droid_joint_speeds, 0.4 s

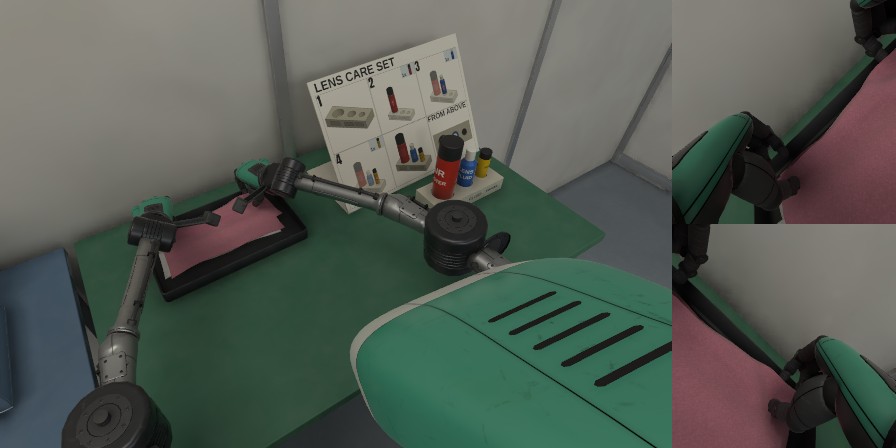R joints 108 3 -95 34 62 -37 36, 848 -26 28, 34 1 -94, 92 19 34, 13, tips 15 27 124, 16 67 125, 7 44 69, -10 40 62, -21 40 55. L joints 107 25 -90 52 62 -37 27, 843 167 32, 35 1 -94, -92 20 -34, 15, tips 15 -26 124, 15 -68 125, 7 -44 68, -10 -41 61, -21 -40 55. Torso joints 113. Base. Camera 84 191 707, 61 -35 -71, -53 -85 -3

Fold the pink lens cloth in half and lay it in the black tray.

[0.03, -0.16, 0.11, -0.31, 0.15, -0.01, -0.29, 0.66, 0.000, -0.006, -0.001, 0.000, 0.006, 0.001, 0.000, 0.000, 0.000, 0.000, -0.001, 0.004, -0.001, 0.000, 0.004, 0.04, -0.09, 0.06, -0.17, 0.12, -0.04, -0.18, 0.71, 0.000, 0.000, 0.000, 0.000, 0.000, 0.000, -0.002, 0.000, 0.011, 0.000, 0.000, 0.000, -0.001, 0.000, 0.002, 0.000, 0.000, 0.000, 0.000]
